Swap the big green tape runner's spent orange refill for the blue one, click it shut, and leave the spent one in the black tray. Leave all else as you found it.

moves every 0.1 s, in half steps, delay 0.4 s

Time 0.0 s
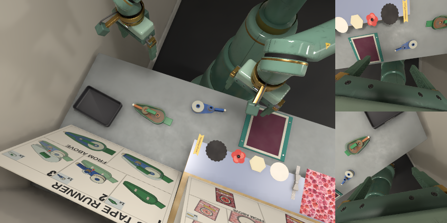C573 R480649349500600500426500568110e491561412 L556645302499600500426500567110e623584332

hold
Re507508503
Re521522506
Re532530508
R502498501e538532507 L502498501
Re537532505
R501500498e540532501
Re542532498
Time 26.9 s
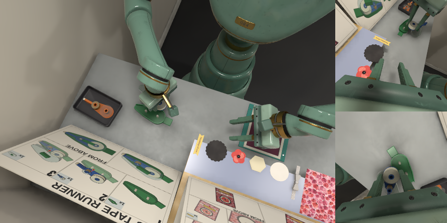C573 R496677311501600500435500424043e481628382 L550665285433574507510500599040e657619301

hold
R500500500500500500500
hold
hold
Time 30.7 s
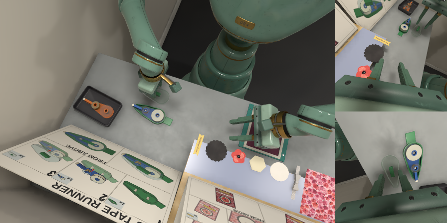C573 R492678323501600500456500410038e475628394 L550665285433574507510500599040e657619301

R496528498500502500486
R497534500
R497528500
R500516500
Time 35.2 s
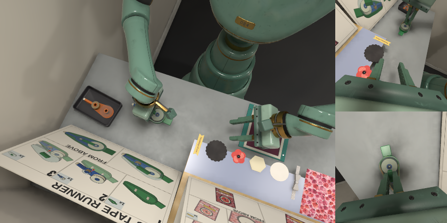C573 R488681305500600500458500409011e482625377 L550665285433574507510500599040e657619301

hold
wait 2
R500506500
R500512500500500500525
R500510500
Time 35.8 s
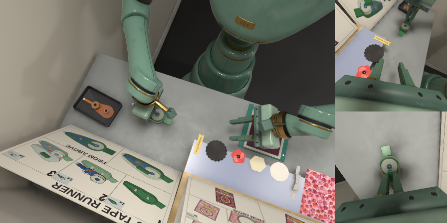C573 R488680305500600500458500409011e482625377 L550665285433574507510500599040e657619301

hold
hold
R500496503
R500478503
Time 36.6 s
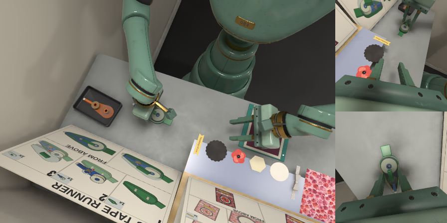C573 R488681305500600500458500409036e482625377 L550665285433574507510500599040e657619301

R505450516
R503472510
R501490504
hold
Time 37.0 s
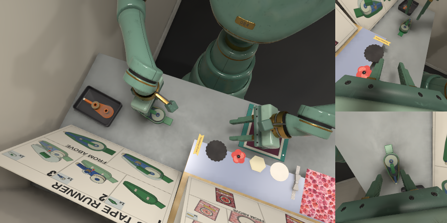C573 R489669307500600499458499409050e479623378 L550665285433574507510500599040e657619301

hold
hold
hold
hold
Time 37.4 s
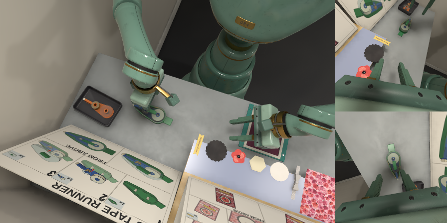C573 R490664309500600500458500409050e476621379 L550665285433574507510500599040e657619301

hold
hold
hold
hold
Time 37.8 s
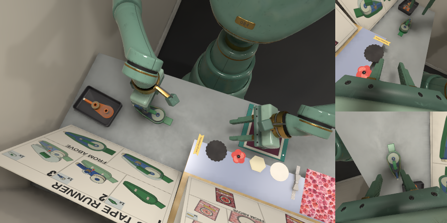C573 R490664309500600500458500409050e476621379 L550665285433574507510500599040e657619301

hold
hold
hold
hold
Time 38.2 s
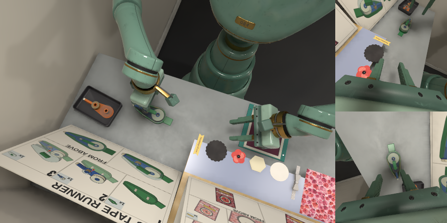C573 R489664309500600500458500409050e476621379 L550665285433574507510500599040e657619301

done
